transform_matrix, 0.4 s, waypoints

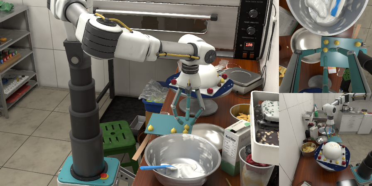R 489 -292 908, 0 0 -100, -85 53 0, 27, tips 0 -20 199, 17 10 200, -17 10 199. Base. Camera 475 -1476 1628, -12 88 -46, 99 13 -1
matrix: -0.526 -0.851 0.000 0.489 -0.851 0.526 0.000 -0.292 0.000 0.000 -1.000 0.908; gripper: 0.027; thumb: 0.000 -0.020 0.199; index: 0.017 0.010 0.200; middle: -0.017 0.010 0.199
base: 0.000 0.000 0.000

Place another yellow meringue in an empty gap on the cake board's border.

matrix: -0.527 -0.850 -0.002 0.489 -0.850 0.527 0.001 -0.292 0.000 0.002 -1.000 0.885; gripper: 0.029; thumb: 0.000 -0.021 0.199; index: 0.018 0.011 0.200; middle: -0.018 0.010 0.199
